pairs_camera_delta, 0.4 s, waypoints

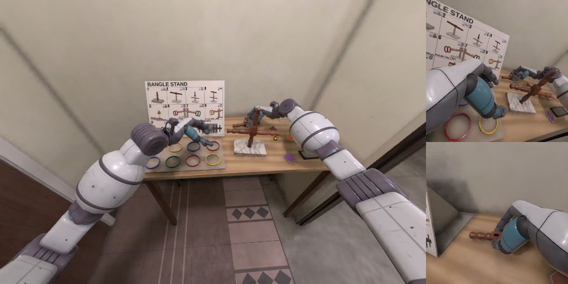R 215 -118 887, -64 60 48, -11 -69 72, 6, tips 21 40 152, 25 78 154, 9 55 81. L -21 -26 621, 82 34 46, 11 69 -71, 67, tips 22 -14 153, 30 -102 155, 6 -102 155. Base. Camera 554, 0 -72 -70

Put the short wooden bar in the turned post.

R: position x=+0 y=-28 z=-39 rotation rx=+0.0 ry=+0.4 rz=+0.3 grip=-6 thumb thumb_x=+3 thumb_y=+22 thumb_z=-7 index index_x=+3 index_y=-22 index_z=-8 middle middle_x=+0 middle_y=+1 middle_z=-2 | L: thumb thumb_x=+0 thumb_y=+0 thumb_z=+0 index index_x=+0 index_y=+0 index_z=+0 middle middle_x=+0 middle_y=+0 middle_z=+0
